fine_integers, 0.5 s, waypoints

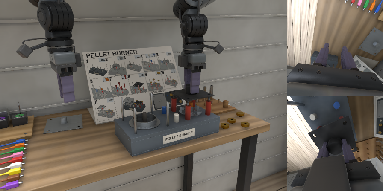R 250 -130 153, 0 0 -100, 98 -18 0, 39. L 258 279 187, 0 0 -100, 99 12 0, 36. Base. Camera -367 312 373, 88 -37 -31, -40 -92 -3
24998,-13018,15339,24086,20140,41,3866,25771,27884,18726,20822,23513,-22,3607,0,0,0

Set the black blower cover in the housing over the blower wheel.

25056,-13028,14065,24082,20131,56,2960,25790,27881,18728,20821,23512,-21,3607,-10,4,0
